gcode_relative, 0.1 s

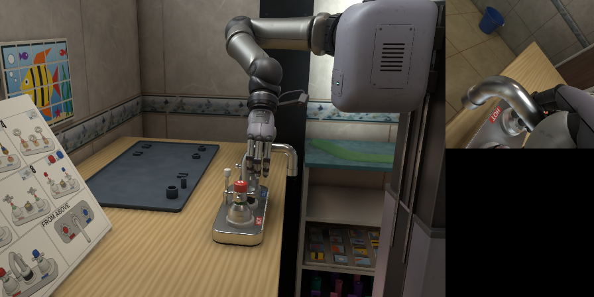R 278 87 116, 0 0 -100, 18 98 0, 47, tips 12 5 105, 18 64 106, 4 64 106, -10 64 103. Base. Camera 349 882 396, 2 -96 -29, -100 -2 1

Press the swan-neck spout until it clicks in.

G91 G1 X-2.0 Y-0.8 Z11.9 A0.0 B0.0 C0.0 S40.2
M100 (thumb) 0.0 8.3 0.0
M100 (index) 0.0 5.2 0.0
M100 (middle) 0.0 7.0 -1.0
M100 (ring) 0.0 2.0 0.0
